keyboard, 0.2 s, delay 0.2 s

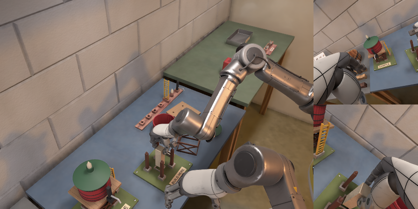R 6 837 712, 0 100 0, -82 0 57, 13, tips 15 28 134, 16 68 136, 7 48 68, -11 47 60. L 93 639 369, 0 100 0, 97 0 -24, 104, tips 9 10 133, 25 -112 135, 6 -113 135, -11 -113 131. Base. Camera 969, 0 64 77, 100 1 0

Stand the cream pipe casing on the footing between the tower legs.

R> x13
